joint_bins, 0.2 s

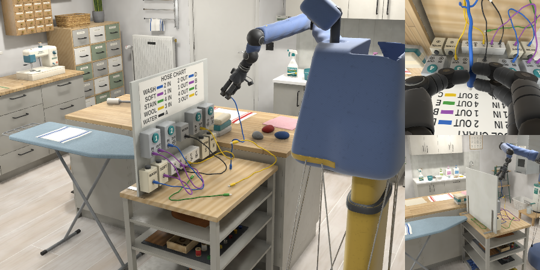R joints 122 57 -115 133 -73 -17 75, 699 -309 475, 52 -2 -85, 4 100 0, 4, tips 0 -16 158, 15 8 161, -15 13 160. Torso joints 890. Base. Camera -516 1993 1134, 49 -81 -32, -86 -51 -2

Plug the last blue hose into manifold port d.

120 132 128 118 139 130 100 0 128 128 128 128 128 128 128 128 128 128 128 128 128
